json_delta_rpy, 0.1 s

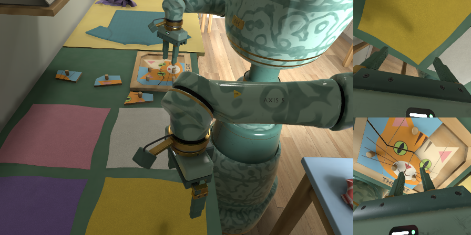R 257 -244 815, 6 0 -100, 44 -90 2, 37. L 438 351 864, -1 0 -100, 0 -100 0, 110. Base. Camera 581 631 1307, -30 -70 -65, -94 35 5

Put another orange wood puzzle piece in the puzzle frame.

{"right": {"position": {"x": 5.4, "y": 2.4, "z": 0.2}, "rotation": {"roll": -0.4, "pitch": 0.4, "yaw": 3.9}}}
